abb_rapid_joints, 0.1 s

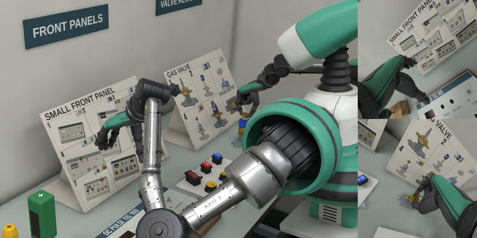R joints 106 93 -103 126 -115 57 -141, 457 -345 136, -1 0 -100, 100 1 -1, 10, tips 15 29 124, 15 63 125, 7 45 62, -10 43 56, -22 41 51. L joints 39 51 -12 129 48 -101 37, 469 249 210, 0 0 -100, -100 0 0, 96, tips 15 12 123, 21 -106 124, 4 -106 125, -13 -107 122, -28 -104 102. Torso joints 236. Base. Camera -283 1006 779, 56 -72 -41, -78 -62 4
T_ROB_R: MoveAbsJ [106.4,93.1,-102.6,125.6,-114.6,56.7,-140.9], vmax, fine, tool0;
T_ROB_R: g_MoveTo 10.1;
T_ROB_R: Set_thumb [15.4,29.2,123.6];
T_ROB_R: Set_index [15.2,63.3,124.6];
T_ROB_R: Set_middle [6.9,45.2,62.5];
T_ROB_R: Set_ring [-9.9,43.1,55.9];
T_ROB_R: Set_little [-21.7,41.5,50.9];
T_ROB_L: MoveAbsJ [38.9,50.7,-12.5,128.8,48.0,-100.9,37.0], vmax, fine, tool0;
T_ROB_L: g_MoveTo 96.0;
T_ROB_L: Set_thumb [15.0,12.0,123.1];
T_ROB_L: Set_index [21.1,-105.7,124.2];
T_ROB_L: Set_middle [4.0,-106.2,125.3];
T_ROB_L: Set_ring [-12.6,-106.9,121.5];
T_ROB_L: Set_little [-28.2,-104.4,102.2];
Set_torso [236.5];
Set_base [0.0,0.0,0.0];

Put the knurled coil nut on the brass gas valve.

T_ROB_R: MoveAbsJ [105.8,92.0,-101.8,119.7,-111.8,55.4,-145.1], vmax, fine, tool0;
T_ROB_R: g_MoveTo 0.0;
T_ROB_R: Set_thumb [16.4,46.4,118.1];
T_ROB_R: Set_index [18.5,45.8,118.7];
T_ROB_R: Set_middle [6.8,45.3,62.4];
T_ROB_R: Set_ring [-10.0,43.4,55.7];
T_ROB_R: Set_little [-21.0,40.7,51.5];
Set_base [0.0,0.1,0.0];
